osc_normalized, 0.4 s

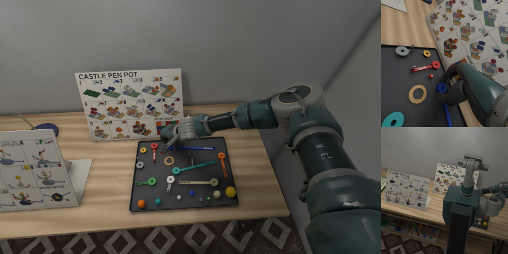R 567 44 29, -1 -1 -100, 74 67 -1, 31, tips 14 24 124, 23 70 125, 6 70 126, -10 41 65, -22 39 59. Base. Head -5 52. Camera 130 -8 704, 62 -5 -78, -8 -100 0

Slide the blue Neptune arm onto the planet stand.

[-0.005, -0.013, -0.060, 0.000, 0.000, 0.000, 0.35, 0.000, 0.000, 0.000, 0.000, 0.000, 0.000, 0.000, 0.000, 0.000, 0.000, -0.006, 0.003, 0.000, 0.000, 0.000, 0.000, 0.000, 0.000, 0.000, 0.000]
